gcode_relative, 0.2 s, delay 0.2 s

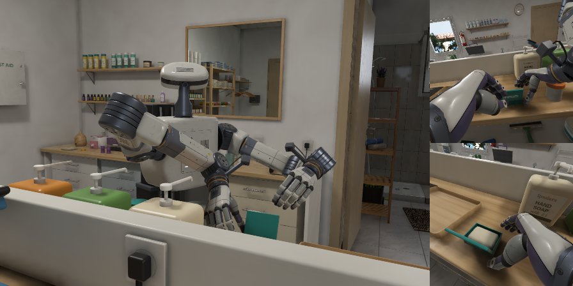R 530 -226 39, 52 11 -85, 39 -91 13, 85, tips 15 -3 125, 21 97 126, 4 97 125, -12 98 122, -28 98 106. L 566 -99 110, -30 -62 -73, -49 75 -44, 5, tips 15 -37 124, 21 -57 125, 4 -57 125, -12 -58 122, -28 -59 110. Base. Camera 1082 -895 390, -69 72 -13, 72 69 2

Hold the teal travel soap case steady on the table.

T1 G91 G1 X2.8 Y0.7 Z-4.5 A0.0 B0.0 C0.0 S86.1
